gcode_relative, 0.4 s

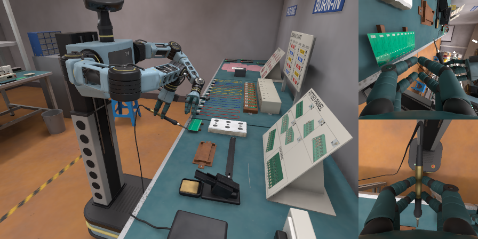R 313 -47 132, -37 -6 -93, -12 99 -1, 7, tips 18 -10 130, 19 13 130, -19 12 130, -19 -11 131. L 411 138 76, -1 -90 -44, 0 -44 90, 0, tips 19 7 131, 19 -8 131, -19 -7 131, -19 8 131. Base. Camera 653 -839 523, -26 86 -44, 96 29 -1

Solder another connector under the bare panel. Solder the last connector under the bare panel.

T1 G91 G1 X-21.6 Y54.3 Z-19.3 A0.0 B-0.1 C-0.9 S0.0
T2 G91 G1 X-0.5 Y0.6 Z-4.1
